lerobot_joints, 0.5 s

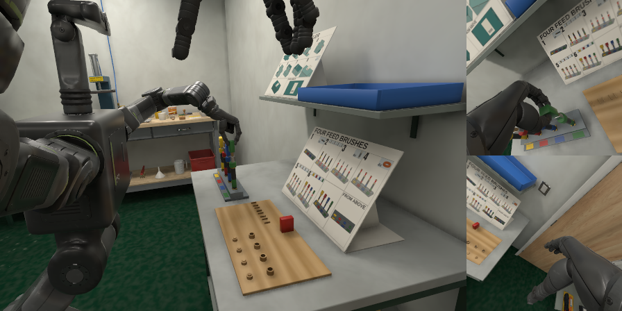R joints 153 72 -84 94 -82 115 -156, 324 -424 497, 0 0 -100, 100 -1 0, 96, tips 15 -12 123, 21 106 124, 4 106 125, -13 107 122, -28 104 102. L joints 125 66 -105 127 71 -79 73, 444 261 233, 3 -2 -100, -98 -18 -3, 12, tips 14 -33 124, 24 -59 125, 5 -61 125, -10 -43 56, -22 -42 50. Torso joints 252. Base. Camera 255 -701 462, 19 94 -28, 97 -22 -7
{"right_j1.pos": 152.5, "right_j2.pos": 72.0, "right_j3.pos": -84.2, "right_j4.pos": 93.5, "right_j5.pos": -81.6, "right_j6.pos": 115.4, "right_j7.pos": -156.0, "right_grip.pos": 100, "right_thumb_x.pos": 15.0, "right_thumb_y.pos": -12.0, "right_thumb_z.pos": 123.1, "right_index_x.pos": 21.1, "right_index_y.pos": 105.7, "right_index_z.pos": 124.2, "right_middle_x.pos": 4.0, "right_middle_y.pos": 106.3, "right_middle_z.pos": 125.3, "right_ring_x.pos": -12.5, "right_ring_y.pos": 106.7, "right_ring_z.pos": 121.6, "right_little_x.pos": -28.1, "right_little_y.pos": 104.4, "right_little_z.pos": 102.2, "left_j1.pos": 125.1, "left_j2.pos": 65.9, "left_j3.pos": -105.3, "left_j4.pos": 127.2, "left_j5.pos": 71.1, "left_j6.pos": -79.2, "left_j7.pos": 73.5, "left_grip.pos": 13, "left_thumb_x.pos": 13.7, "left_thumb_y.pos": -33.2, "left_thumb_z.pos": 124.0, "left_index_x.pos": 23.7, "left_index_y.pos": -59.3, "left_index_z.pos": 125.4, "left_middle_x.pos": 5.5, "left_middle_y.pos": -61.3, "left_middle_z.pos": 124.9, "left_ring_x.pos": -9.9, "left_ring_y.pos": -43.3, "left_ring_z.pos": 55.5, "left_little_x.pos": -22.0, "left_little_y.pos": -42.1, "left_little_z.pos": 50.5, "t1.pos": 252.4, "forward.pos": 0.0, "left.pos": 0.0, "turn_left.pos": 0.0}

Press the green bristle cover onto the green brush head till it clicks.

{"right_j1.pos": 152.5, "right_j2.pos": 72.0, "right_j3.pos": -84.2, "right_j4.pos": 93.5, "right_j5.pos": -81.6, "right_j6.pos": 115.4, "right_j7.pos": -156.0, "right_grip.pos": 100, "right_thumb_x.pos": 14.9, "right_thumb_y.pos": -12.0, "right_thumb_z.pos": 123.1, "right_index_x.pos": 21.1, "right_index_y.pos": 105.6, "right_index_z.pos": 124.3, "right_middle_x.pos": 3.9, "right_middle_y.pos": 106.3, "right_middle_z.pos": 125.3, "right_ring_x.pos": -12.6, "right_ring_y.pos": 106.7, "right_ring_z.pos": 121.6, "right_little_x.pos": -28.2, "right_little_y.pos": 104.3, "right_little_z.pos": 102.2, "left_j1.pos": 122.4, "left_j2.pos": 71.2, "left_j3.pos": -105.8, "left_j4.pos": 131.0, "left_j5.pos": 66.1, "left_j6.pos": -74.0, "left_j7.pos": 75.7, "left_grip.pos": 0, "left_thumb_x.pos": 18.0, "left_thumb_y.pos": -62.8, "left_thumb_z.pos": 111.3, "left_index_x.pos": 20.8, "left_index_y.pos": -42.9, "left_index_z.pos": 118.8, "left_middle_x.pos": 5.5, "left_middle_y.pos": -47.3, "left_middle_z.pos": 117.9, "left_ring_x.pos": -10.0, "left_ring_y.pos": -43.6, "left_ring_z.pos": 55.4, "left_little_x.pos": -21.7, "left_little_y.pos": -42.1, "left_little_z.pos": 50.4, "t1.pos": 252.4, "forward.pos": 0.0, "left.pos": 0.0, "turn_left.pos": 0.0}
